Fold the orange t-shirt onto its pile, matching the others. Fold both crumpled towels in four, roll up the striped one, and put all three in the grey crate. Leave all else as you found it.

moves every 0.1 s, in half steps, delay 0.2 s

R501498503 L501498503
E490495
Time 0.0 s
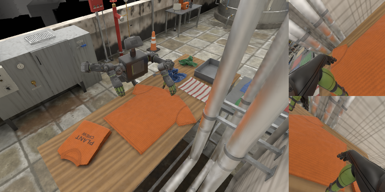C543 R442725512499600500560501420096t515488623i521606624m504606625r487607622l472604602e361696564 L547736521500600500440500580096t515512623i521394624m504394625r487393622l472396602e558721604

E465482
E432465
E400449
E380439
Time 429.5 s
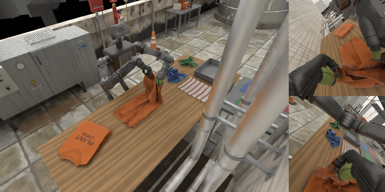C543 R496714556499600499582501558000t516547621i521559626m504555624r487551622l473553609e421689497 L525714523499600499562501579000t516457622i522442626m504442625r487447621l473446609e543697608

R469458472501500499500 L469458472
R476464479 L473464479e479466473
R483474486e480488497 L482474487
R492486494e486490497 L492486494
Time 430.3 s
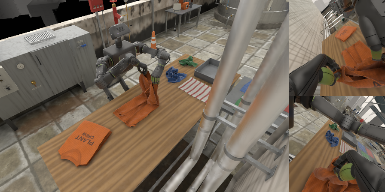C543 R488705549500600500582500558000t516547621i521559626m504555624r487551622l473553609e412685495 L518704516500600500562500579000t516457622i522442626m504442625r487447621l473446609e537688600

hold
R500498506 L500498506501500499500
R501498507 L501498507
L500498506
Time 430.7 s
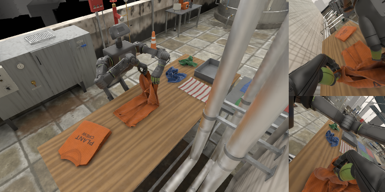C543 R488705549500600500582500558000t516547621i521559626m504555624r487551622l473553609e412685495 L518705516500600500562500579000t516457622i522442626m504442625r487447621l473446609e537688600

hold
hold
hold
hold
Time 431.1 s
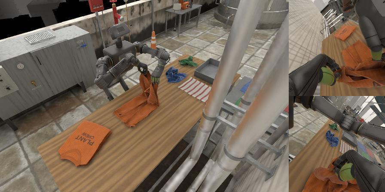C543 R489705549500600500582500558000t516547621i521559626m504555624r487551622l473553609e413685495 L518705516500600501562500579000t516457622i522442626m504442625r487447621l473446609e537688600

hold
hold
hold
hold
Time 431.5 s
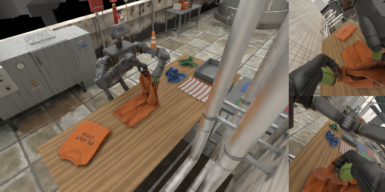C543 R489705549500600500582500558000t516547621i521559626m504555624r487551622l473553609e413685495 L518705516500600501562500579000t516457622i522442626m504442625r487447621l473446609e537688600

hold
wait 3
R501498504 L501498504
R503498506 L503498506 B500499500
R504498507 L504498510 B500498499
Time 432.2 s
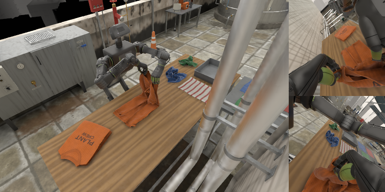C543 R489705549500600500582500558000t516547621i521559626m504555624r487551622l473553609e413685495 L518705516500600500562500579000t516457622i522442626m504442625r487447621l473446609e537688600

R504498510500498500500 L506496511 B500496498
R506498511 L507496510 B501495498
R507498513 L508498511500498500500 B501495498
R510498513 L511500514 B500494497
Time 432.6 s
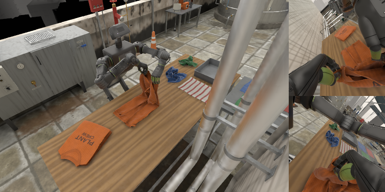C543 R489705550500600500581500558000t516547621i521559626m504555624r487551622l473553609e413685495 L518704517500600500562500579000t516457622i522442626m504442625r487447621l473446609e537689600

R513498516500498500500 L513498518 B500493497
R513496518 L513496521 B501492496
R513498518 L516496521500498500500 B501491496
R514498520500498500500 L519498521 B501490496
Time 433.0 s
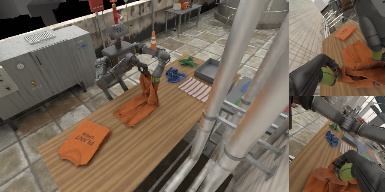C543 R489705550500600500581500558000t516547621i521559626m504555624r487551622l473553609e414684494 L518705517500600500562500579000t516457622i522442626m504442625r487447621l473446609e538689600

R516498521 L517498522500498500500 B501490495
R519498524499498499500 L519498527 B501489494
R520498525 L523498528500498500500 B501488495
R520498528500498500500 L523498528500496500500 B501487495
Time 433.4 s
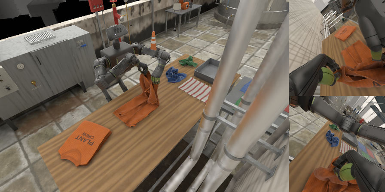C543 R489705549500600500582500558000t516547621i521559626m504555624r487551622l473553609e415683492 L518705516500600500562500579000t516457622i522442626m504442625r487447621l473446609e538691599

R521498528 L522498529 B501487494
R521498528501496499500 L524498530500498500500 B501486493
R522498529 L527496533500498500500 B501486493
R524500530500498500500 L527498533500498500500 B501485493
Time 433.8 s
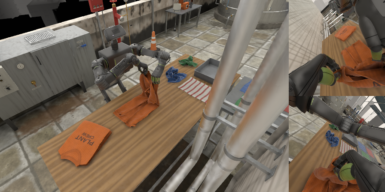C543 R489705550500600500582500558000t516547621i521559626m504555624r487551622l473553609e416682490 L519705517500600500561500579000t516457622i522442626m504442625r487447621l473446609e537693598

R524498530499498499500 L527498533500498500500 B501485493
R524498530499496499500e531486517 L529498534500496500500 B501484493
R526498531e532488518 L529498534 B501484493
R526498534500498500500 L529496536501498498500 B501484493
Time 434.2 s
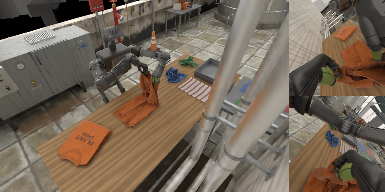C543 R489705550500600500582500558000t516547621i521559626m504555624r487551622l473553609e416682489 L519705517500600500562500579000t516457622i522442626m504442625r487447621l473446609e536694598

R525498532500498500500 L529496536501498498500 B501483492
R527498533500496500500 L530498536500496500500e514500533 B501483492
R525498532 L528498535500496500500e513502534 B502483492
R524498533500496497500 L530498536500496500500e511504533 B502483492
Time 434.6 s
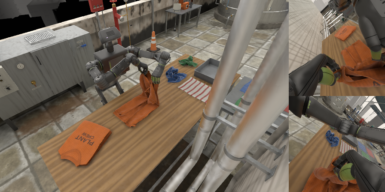C543 R489705550500600500582500558000t516547621i521559626m504555624r487551622l473553609e416679488 L519705517500600500562500579000t516457622i522442626m504442625r487447621l473446609e533695597

R527498533 L530498536e510504535 B501483492
R526498532500498500500 L528498536500498500500 B501483493
R524496534500498500500 L528496538500496500500 B501483493
R525498533500496500500 L530496537 B501483492
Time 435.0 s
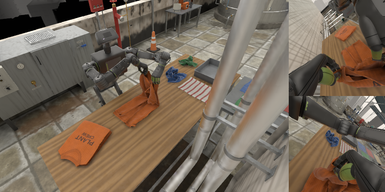C543 R489705550500600500582500558000t516547621i521559626m504555624r487551622l473553609e415678488 L519705517500600500562500579000t516457622i522442626m504442625r487447621l473446609e531696596

R526498531 L528498532501498498500 B501483492
R524498531501498498500 L528498532501498498500 B502484493
R522498530501498498500 L527498534500496500500 B502484493
R523498530498496499500 L527496533 B501484493
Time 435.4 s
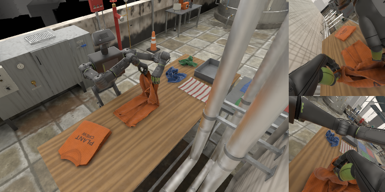C543 R489705550500600500582500558000t516547621i521559626m504555624r487551622l473553609e415677488 L518705517500600500562500579000t516457622i522442626m504442625r487447621l473446609e528696595

R523498530498496499500 L526498532500498500500 B501485493
R520496530 L523496532 B501486493
R520498527501498498500 L523496529500498500500 B501486493
R521498525e521494525 L524498528500496500500 B501486494
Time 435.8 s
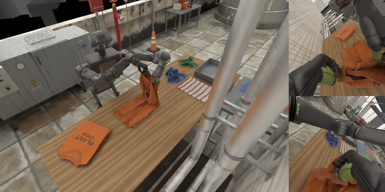C543 R489705550500600500582500558000t516547621i521559626m504555624r487551622l473553609e414677489 L518705517500600500562500578000t516457622i522442626m504442625r487447621l473446609e524697594

R520498524500498500500e520490527 L521498525 B501487494
R517496524500498500500 L520498527501498498500 B501488494
R515498523500498500500 L519496525 B501488495
R515498520 L517496524500498500500 B501489495
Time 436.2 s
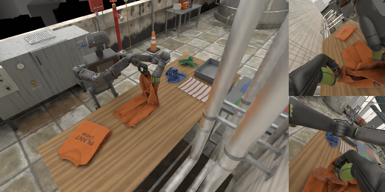C543 R489705549500600500582500557000t516547621i521559626m504555624r487551622l473553609e412675491 L518705516500600500562500579000t516457622i522442626m504442625r487447621l473446609e520697593

R514498519499498497500 L515498520500498500500 B501490495
R512498518499498497500 L515498520500498500500 B501491496
R510498517500498500500 L515496517500498500500 B500491497
R510498514 L512496515e502492516 B500492497
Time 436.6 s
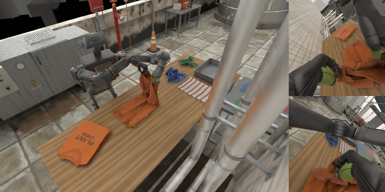C543 R489705549500600500582500558000t516547621i521559626m504555624r487551622l473553609e410676492 L518705516500600500562500579000t516457622i522442626m504442625r487447621l473446609e517697592

R507496514500498500500 L507496514e501494513 B501493497
R505496511 L507496512500498500500 B501494497
R506498509 L508500510 B500495497
R504500508 L506498509 B500497498
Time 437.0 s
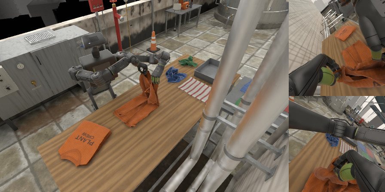C543 R488705549500600500581500558000t516547621i521559626m504555624r487551622l473553609e409675493 L518705516500600500562500579000t516457622i522442626m504442625r487447621l473446609e515696591

R500498507 L502496508 B500498499
R499498504 B500498499
L498498503
hold
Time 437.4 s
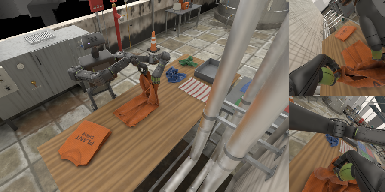C543 R489705549500600500582500557000t516547621i521559626m504555624r487551622l473553609e409675493 L518705516500600500562500579000t516457622i522442626m504442625r487447621l473446609e514696591

hold
hold
hold
hold
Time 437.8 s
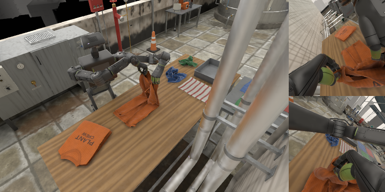C543 R489705549500600500582500557000t516547621i521559626m504555624r487551622l473553609e409675493 L518705516500600500562500579000t516457622i522442626m504442625r487447621l473446609e514696591

hold
R487496491501500498500e491492489 L487496491501500498500
R477496480502500497500e475484472 L475496479502500497500
R466494468504500493500e464484457 L463496469504500493500
R459496461507500493500e455488449 L458498463507500493500
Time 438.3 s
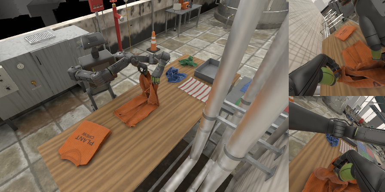C543 R488705549500600500582500558000t516547621i521559626m504555624r487551622l473553609e408675492 L518705516500600500562500579000t516457622i522442626m504442625r487447621l473446609e514696591

R457502460507500493500e451488451 L458502463507500493500
R459510464507500493500e453496455 L459508464505500492500
R464520467507500493500e459520456 L463518466505498492500
R466528468506500494500 L464526467506500494500
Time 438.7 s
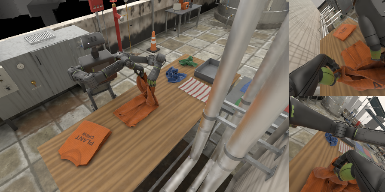C543 R479706540506600505582492557000t516547621i521559626m504555624r487551622l473553609e395671479 L509705507506600506562492578000t516457622i522442626m504442625r487447621l473446609e513695581

R464536467506498494500 L465536470506500494500
R464540467506498494500 L465540470506500494500r500501500
R465546470509500494500 L465544470507500493500
R465548470507500493500 L465546470505500492500
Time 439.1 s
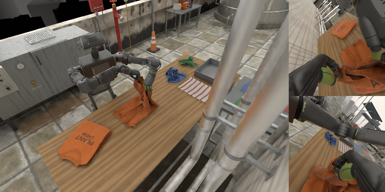C543 R472712533511599510581485557000t516547621i521559626m504555624r487551622l473553609e386679469 L502712500510599511561485578000t516457622i522442626m504442625r487447621l473446609e512698575

R465550470506500494500 L467548471504500493500
R467552471506500494500 L467550471506500494500
R468550469507500493500 L467550471507500493500
R466548468507500493500e450542481 L466546468505500492500
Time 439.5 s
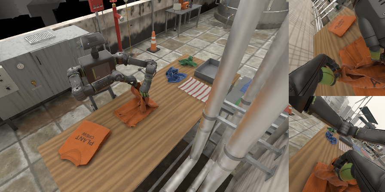C543 R466723526516598516580478556000t516547621i521559626m504555624r487551622l473553609e375690463 L495723493516598515560478577000t516457622i522442626m504442625r487447622l473446609e509702569

R464546467506500494500e446540484 L466542468505500492500
R465542470506500494500 L465540470507500493500
R465540470507500493500 L465538470507500493500
R463540469508500491500 L465540470507500493500
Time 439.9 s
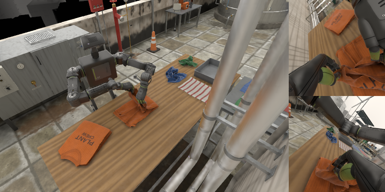C543 R459734519520596521579471555000t516547621i521559626m504555624r487551622l473553609e363700459 L488734486521596521558471576000t516457622i522442626m504442625r487447622l473446609e505704561

R464538467508500491500 L464538467507500493500
R464538467507500493500 L463536469507500493500
R466540468507500493500 L465536470507500490500
R465540470507500493500 L466536468507500490500
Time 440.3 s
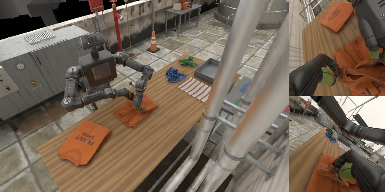C543 R452743512527593527577463553000t516547621i521559626m504555624r487551622l473553609e350711458 L481743479526593527557463574000t516456622i522442625m504442625r487447622l473446609e500707552

R465538470507500493500 L466536468507500493500m500508496
R465538470508500491500 L465538470507500493500
R466540468508500491500 L465538470507500493500
R468538469507500493500e459534519 L468536469505500492500
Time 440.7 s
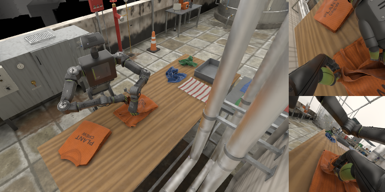C543 R445751505532589532574456550000t516547621i521559626m504555624r487551622l473553609e338721462 L474751472532589532554455571000t516457622i522442626m504443625r487447622l473446609e491708542

R472530477506500494500e468522515 L473528475504500493500
R482520483 L481520485503500495500
R492510495501500498500 L490508493
hold
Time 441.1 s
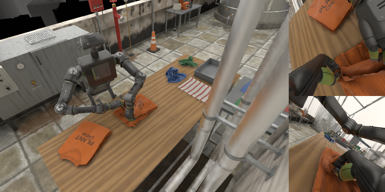C543 R439758499536586536572449548000t516547621i521559626m504555624r487551622l473553609e331726464 L468758467536586536551449569000t516456622i522442626m503443625r487448622l473446609e485709536

hold
hold
L501498503
R499498502
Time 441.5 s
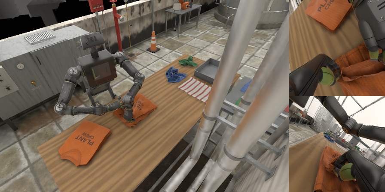C543 R438760498537585537571448547000t516547621i521559626m504555624r487551622l473553609e330727465 L467760465537585537551448569000t516456622i522442626m503443625r487448622l473446609e483709535

hold
R498498499 L500498500i498518493
hold
L499498502
hold
